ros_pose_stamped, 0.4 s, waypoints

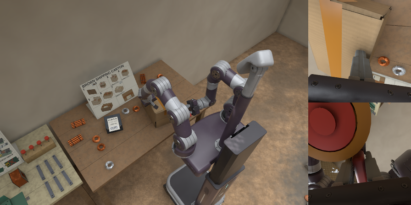R 247 65 323, 14 99 -1, -64 8 -76, 26. L 484 114 208, 17 -40 -90, 14 92 -38, 0. Base. Camera -360 666 1494, 51 -35 -78, -57 -82 -1
right_pose: {position: {x: 0.2475, y: 0.0646, z: 0.3230}, orientation: {x: -0.649, y: 0.291, z: 0.194, w: 0.676}}
right_gripper: {position: 0.0264}
left_pose: {position: {x: 0.4836, y: 0.1141, z: 0.2082}, orientation: {x: 0.052, y: 0.974, z: -0.198, w: 0.098}}
left_gripper: {position: 0.0000}
base: {forward: 0.0000, left: 0.0000, turn_left: 0.000}

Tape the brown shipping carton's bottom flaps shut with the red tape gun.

right_pose: {position: {x: 0.2563, y: 0.0636, z: 0.3127}, orientation: {x: -0.672, y: 0.230, z: 0.133, w: 0.691}}
right_gripper: {position: 0.0147}
left_pose: {position: {x: 0.4829, y: 0.1137, z: 0.2002}, orientation: {x: 0.052, y: 0.974, z: -0.196, w: 0.096}}
base: {forward: 0.0000, left: 0.0002, turn_left: 0.000}
